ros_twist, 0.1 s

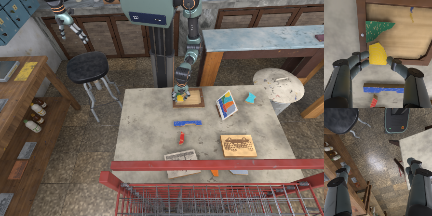R 368 -365 425, 0 0 -100, 0 100 0, 126, tips 0 -75 146, 12 74 147, -12 74 147. L 364 271 60, 0 0 -100, -29 96 0, 38, tips 0 28 145, 12 -27 146, -12 -27 146. Base. Camera 1044 387 968, -53 -20 -83, -29 96 -5

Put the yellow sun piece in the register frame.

right_twist: {linear: {x: 0.000, y: 0.000, z: 0.000}, angular: {x: 0.00, y: 0.00, z: 0.00}}
right_gripper: {position: 0.126}
right_thumb: {thumb_x: 0.000, thumb_y: 0.000, thumb_z: 0.000}
right_index: {index_x: 0.000, index_y: 0.000, index_z: 0.000}
right_middle: {middle_x: 0.000, middle_y: 0.000, middle_z: 0.000}
left_twist: {linear: {x: 0.002, y: -0.006, z: -0.017}, angular: {x: -0.03, y: -0.01, z: 0.00}}
left_gripper: {position: 0.023}
left_thumb: {thumb_x: 0.000, thumb_y: 0.000, thumb_z: 0.000}
left_index: {index_x: 0.000, index_y: 0.000, index_z: 0.000}
left_middle: {middle_x: 0.000, middle_y: 0.000, middle_z: 0.000}
cmd_vel: {linear: {x: 0.000, y: 0.000}, angular: {z: 0.00}}
